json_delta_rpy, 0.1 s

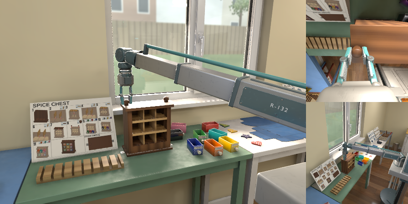R 780 444 1080, 0 0 -100, 8 -100 0, 28. Base. Camera -249 652 1318, 92 -31 -23, -32 -95 0

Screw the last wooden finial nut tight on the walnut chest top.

{"arm": {"position": {"x": -0.1, "y": 0.5, "z": -0.1}, "rotation": {"roll": 0.0, "pitch": 0.0, "yaw": -12.7}, "grip": 0.18}}
